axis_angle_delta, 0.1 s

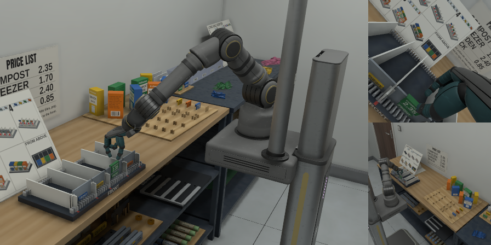R 406 393 110, 2 1 -100, 100 2 2, 9, tips 13 24 105, 13 55 105, 5 37 62. Base. Camera -354 1496 757, 40 -84 -36, -89 -45 6

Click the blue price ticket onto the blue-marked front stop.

position: 0.8 -0.9 0.7; rotation: -0.40 0.82 -0.41 1.2; gripper: 0.9; thumb: 0.0 0.0 0.0; index: 0.0 0.0 0.0; middle: 0.0 0.0 0.0
base: 0.0 0.0 0.0
